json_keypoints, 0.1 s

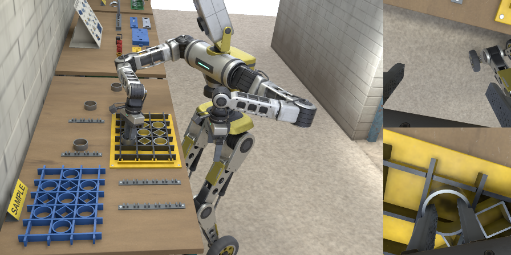R 470 -4 47, 13 0 -99, 0 -100 0, 28. L 325 345 151, 0 0 -100, -49 -87 0, 110. Base. Camera 1223 1248 975, -56 -65 -51, -79 61 10
{"right": {"points": [454.9, -4.4, 166.1, 470.0, 19.4, 47.0, 470.0, -28.4, 47.0]}, "left": {"points": [325.0, 345.8, 271.3, 293.3, 288.9, 151.4, 357.3, 402.1, 151.2]}, "base": [0.0, 0.0, 0.000]}

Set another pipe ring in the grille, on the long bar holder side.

{"right": {"points": [454.8, -4.4, 155.1, 470.0, 21.0, 36.0, 470.0, -29.9, 36.1]}}
